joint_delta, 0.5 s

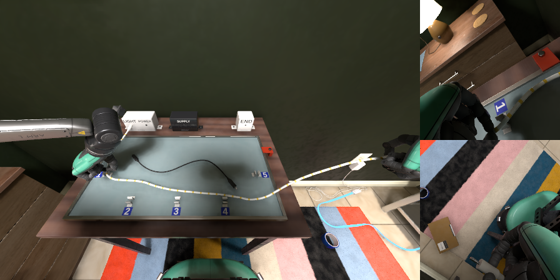R joints 131 100 -108 118 -90 103 18, 392 -456 130, 60 0 -80, -80 -2 -60, 0, tips 18 36 106, 19 57 107, 6 45 63, -10 43 56, -22 41 51. L joints 125 62 -129 123 -105 103 -25, 408 333 33, -1 0 -100, 13 -99 0, 0, tips 18 -37 107, 19 -52 109, 7 -45 63, -10 -42 56, -22 -42 51. Torso joints 191. Base. Head 0 35. Camera 170 0 430, 69 0 -72, 0 -100 0

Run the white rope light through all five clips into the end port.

R460563485592488498537500t502517491i504483487m500499500r500500500l501500501 L447566485532373462430501t503479485i505519484m500500500r500500500l501501501 T502 B500500500
